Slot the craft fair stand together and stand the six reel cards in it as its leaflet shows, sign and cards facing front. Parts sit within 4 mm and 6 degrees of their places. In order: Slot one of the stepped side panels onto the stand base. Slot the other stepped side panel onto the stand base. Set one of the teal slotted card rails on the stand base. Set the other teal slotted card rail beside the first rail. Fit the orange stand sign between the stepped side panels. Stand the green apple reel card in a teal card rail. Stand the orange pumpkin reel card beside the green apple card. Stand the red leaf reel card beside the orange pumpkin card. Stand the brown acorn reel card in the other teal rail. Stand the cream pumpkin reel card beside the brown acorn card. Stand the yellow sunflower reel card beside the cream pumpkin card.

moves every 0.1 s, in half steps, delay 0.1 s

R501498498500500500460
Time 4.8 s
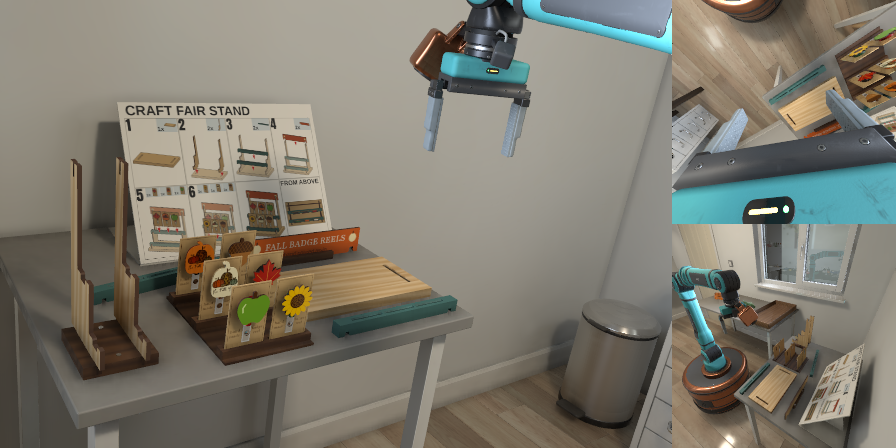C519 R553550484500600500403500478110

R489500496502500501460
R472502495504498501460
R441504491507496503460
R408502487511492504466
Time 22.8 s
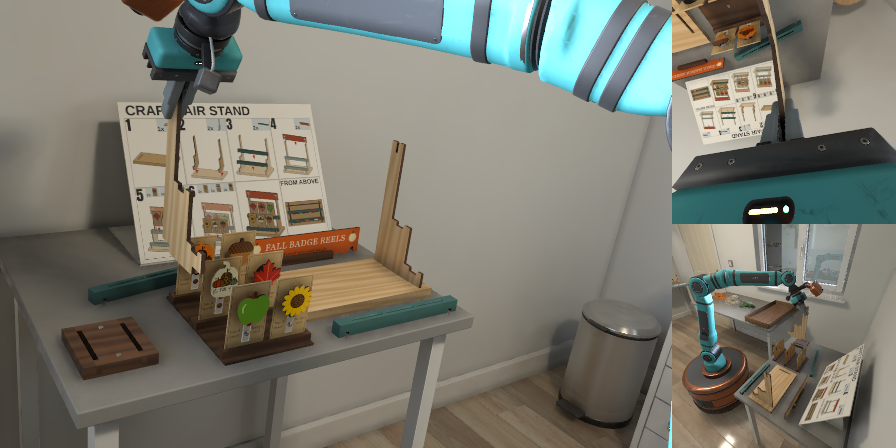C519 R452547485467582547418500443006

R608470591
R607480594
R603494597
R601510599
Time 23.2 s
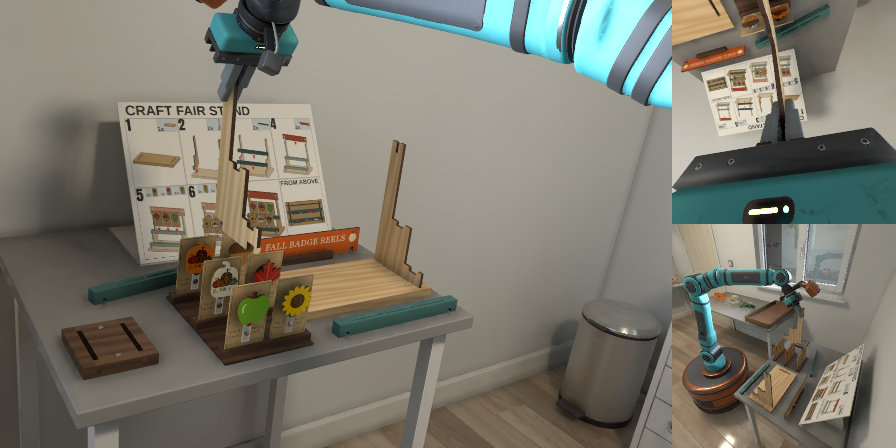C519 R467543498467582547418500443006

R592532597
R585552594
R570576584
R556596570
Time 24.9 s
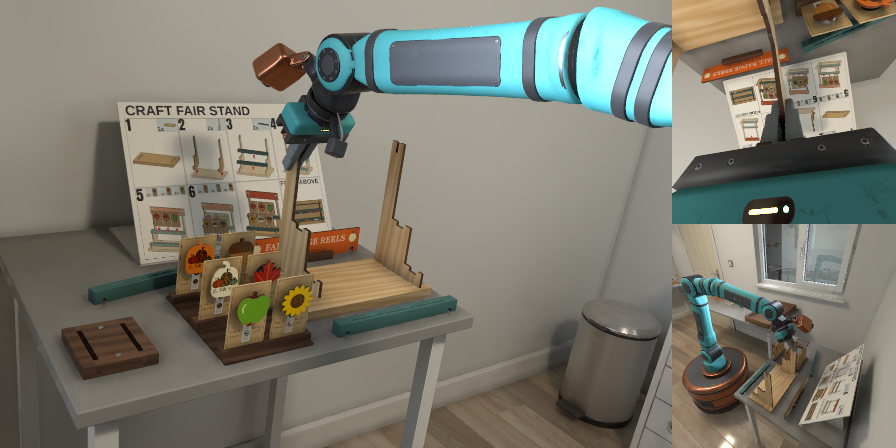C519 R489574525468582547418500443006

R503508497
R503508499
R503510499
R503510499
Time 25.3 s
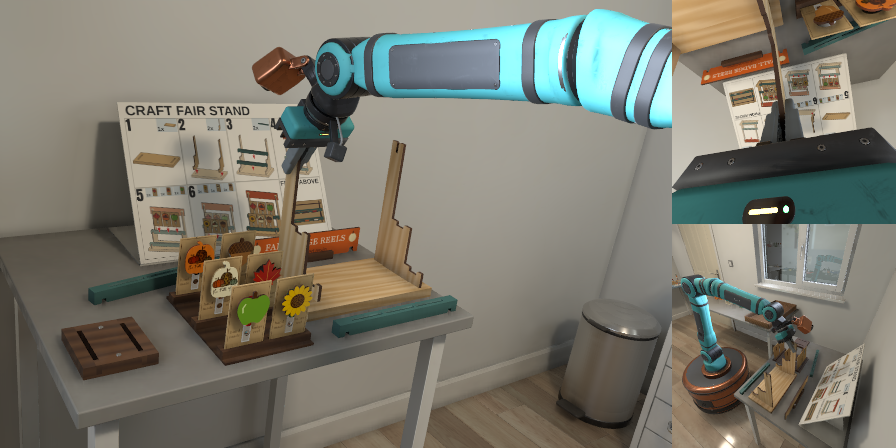C519 R489576525468582547418500443006

R503510499
R501510498
R501510498
hold
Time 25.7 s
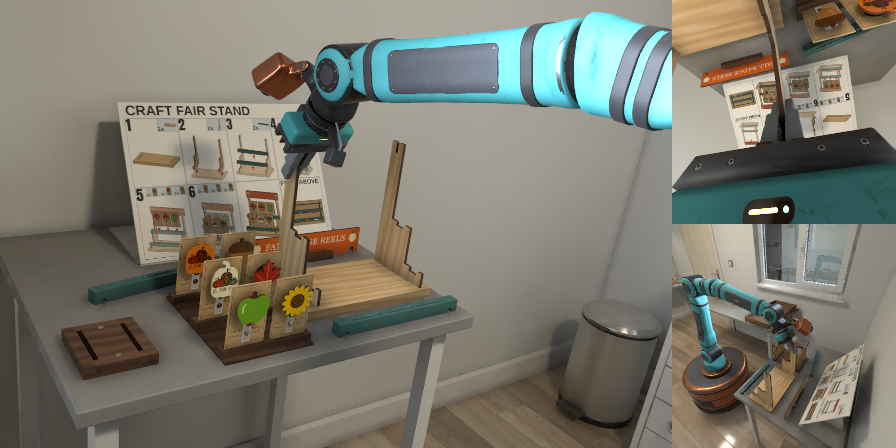C519 R489578525468582547418500443006

R503502499
hold
hold
R503496499
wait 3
R501498498500500500530
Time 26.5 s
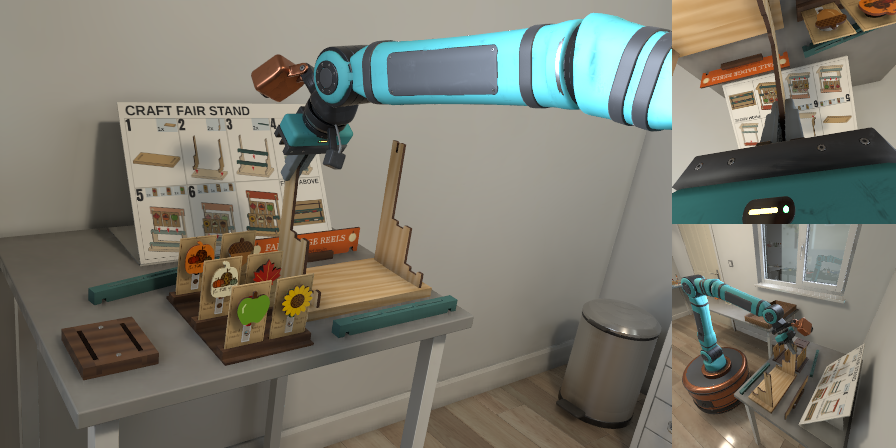C519 R489578525468582547418500443006

hold
hold
R503496499
R503490497
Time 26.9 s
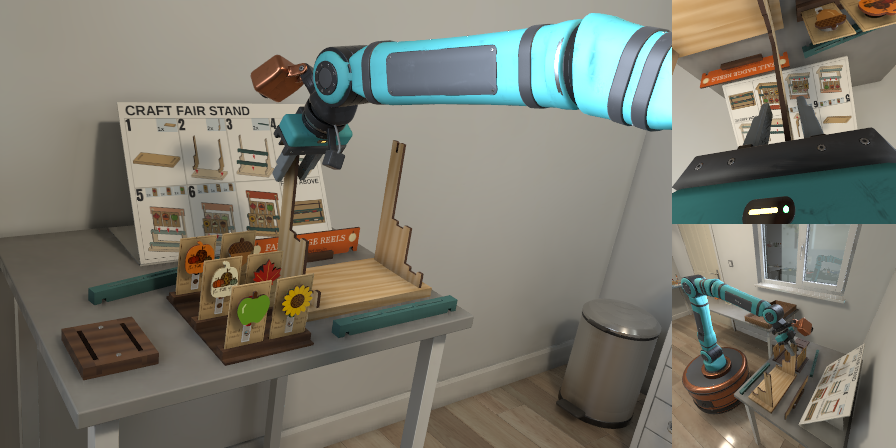C519 R489578525468582547418500443036

R507476494
R508454490
R513422484500498500500
R520396478500490500500
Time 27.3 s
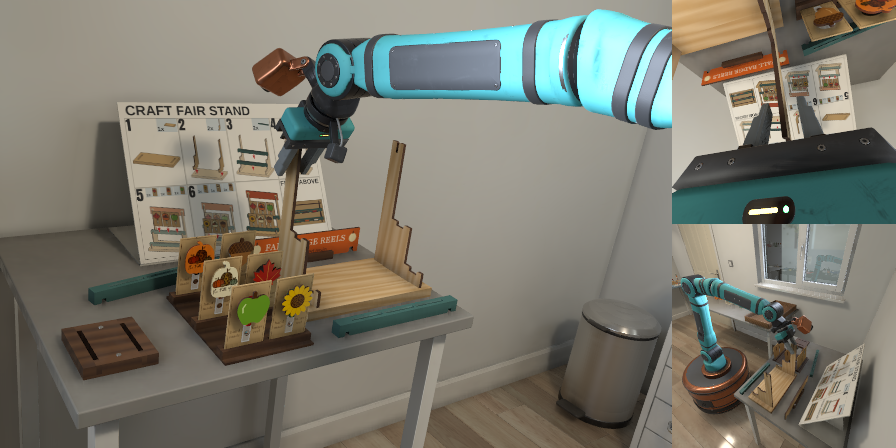C519 R490573524468582547418500443036

R532380468500478500500
R550384462500464500500
R569402461500456500500
R588432464499452502500
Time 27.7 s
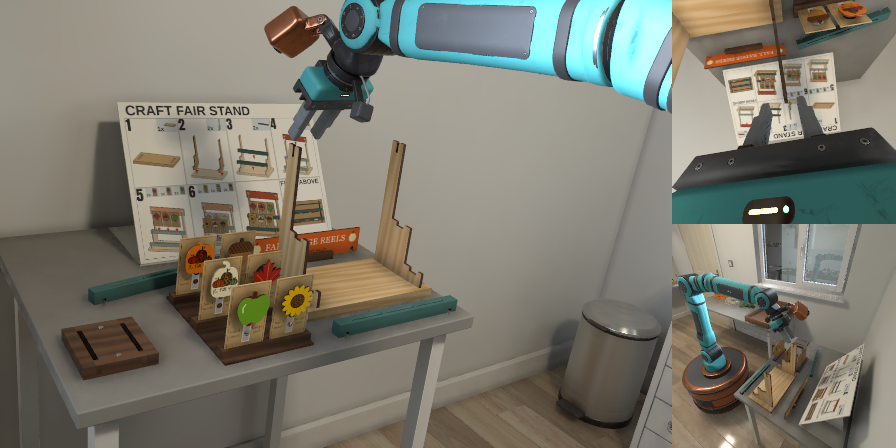C519 R495557520462582543426501433036

R599466473499450502500
R603500479499448502500
R597528483500448500500
R588550484500448500500
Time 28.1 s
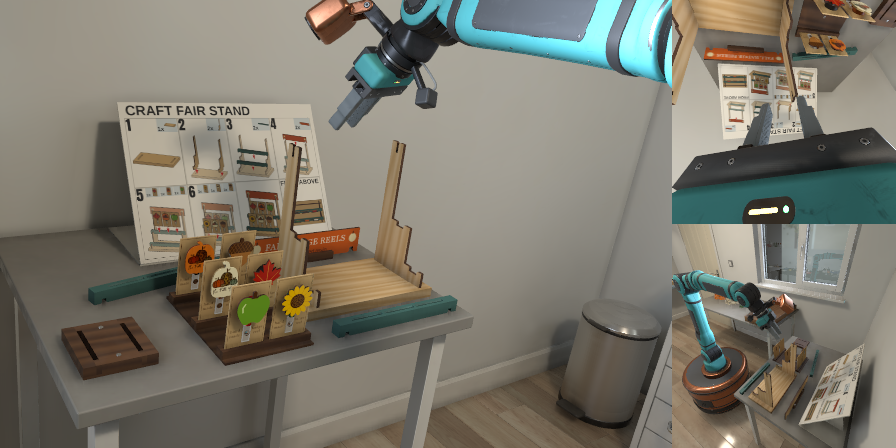C519 R510552515452582531447500415036

R578564482500450500500
R573570480500450500500
R565578479500450500500
R561582477500448500500
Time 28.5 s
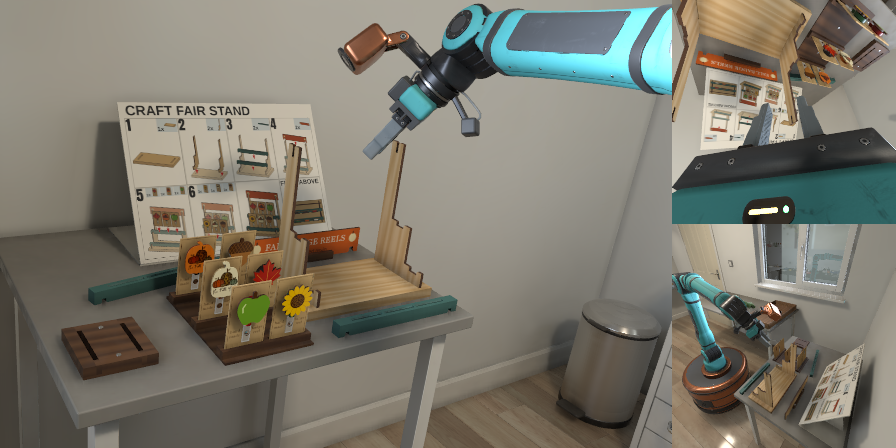C519 R522563513445582516472501404036

R555586475500448500500
R553588476498448499500
R548592476498450499500
R546596477498450499500
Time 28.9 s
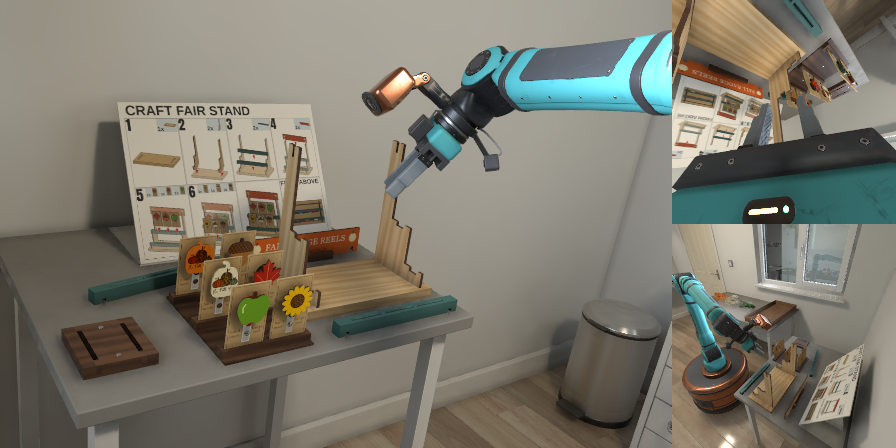C519 R531577509443582500501501400036

R541602478498450499500
R539606477500448500500
R534612479500448500500
R532618480498450499500
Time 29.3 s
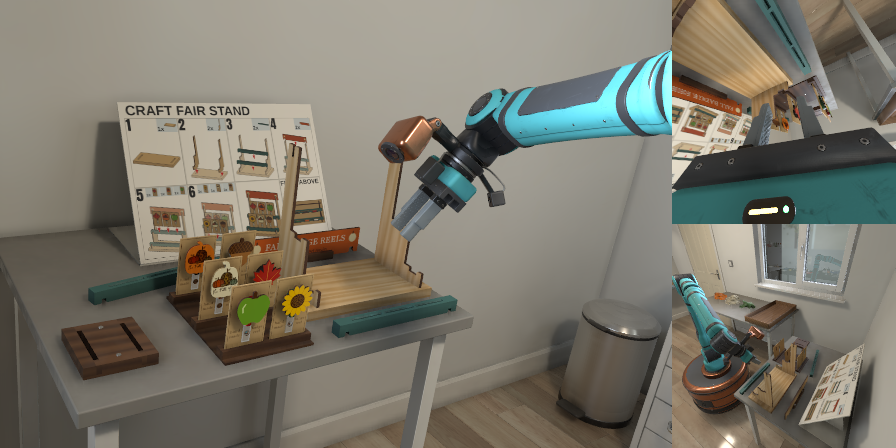C519 R538593506445582484528501404036

R524620484499452497500
R519614486499458497500
R511592489501470498500
R507570494500480500500
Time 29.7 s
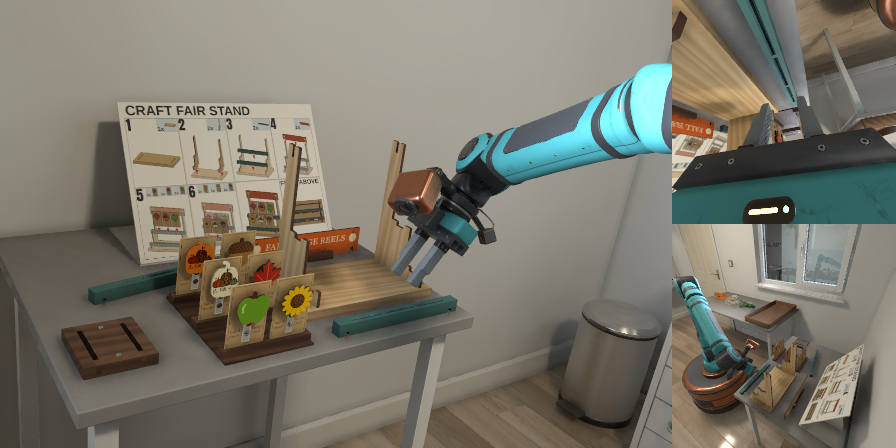C519 R541612504451582471552500414036

R503538497
hold
R501504498
hold
